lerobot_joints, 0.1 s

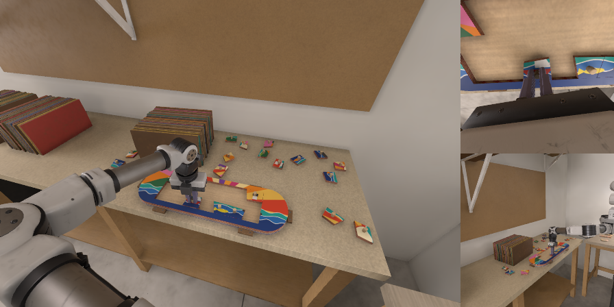R joints -82 100 100 108 84 77 -30, 662 233 40, 1 0 -100, 9 -100 0, 10. Torso joints 683. Base. Head 11 39. Camera 254 16 606, 76 15 -63, 19 -98 0
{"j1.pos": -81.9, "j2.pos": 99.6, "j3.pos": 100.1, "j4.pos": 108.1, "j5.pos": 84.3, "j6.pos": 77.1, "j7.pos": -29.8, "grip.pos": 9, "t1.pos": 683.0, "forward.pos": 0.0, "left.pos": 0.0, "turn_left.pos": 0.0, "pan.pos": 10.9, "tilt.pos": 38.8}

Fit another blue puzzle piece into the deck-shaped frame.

{"j1.pos": -81.8, "j2.pos": 99.4, "j3.pos": 100.5, "j4.pos": 108.0, "j5.pos": 84.7, "j6.pos": 76.8, "j7.pos": -29.9, "grip.pos": 0, "t1.pos": 683.0, "forward.pos": 0.0, "left.pos": 0.0, "turn_left.pos": 0.0, "pan.pos": 10.9, "tilt.pos": 38.8}
